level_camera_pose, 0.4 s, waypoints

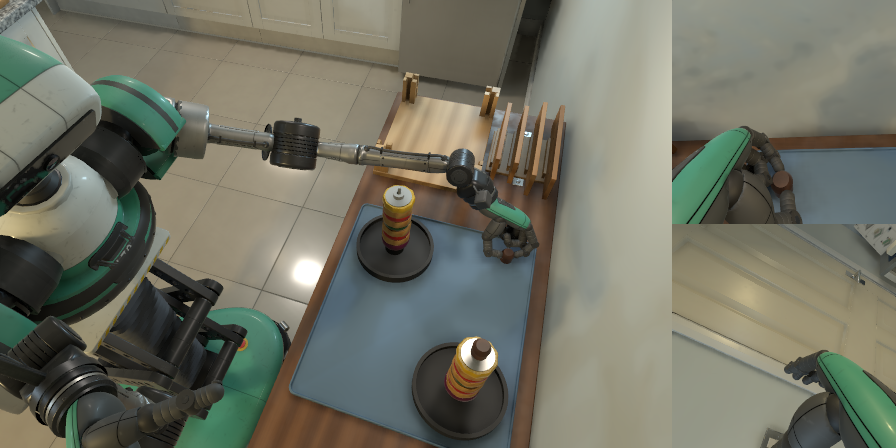R -127 395 48, 98 -17 -1, 1 11 -99, 96, tips 15 -12 123, 21 106 124, 4 106 125, -13 107 122, -28 104 102. L 304 838 490, 0 87 -49, -100 0 0, 11, tips 17 -27 106, 18 -64 108, 7 -43 71, -10 -40 63, -21 -40 56. Base. Camera 855, -5 82 58, 100 6 0
R468599262598483499501511401096t500500500i500500500m500500500r500500500l500500500 L576709373500587451400500500011t500500500i500500500m500500500r500500500l500500500 B500500500

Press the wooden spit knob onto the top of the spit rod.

L566693374497587451400500505000t500497499i501505498m500500495r500499496l500500497
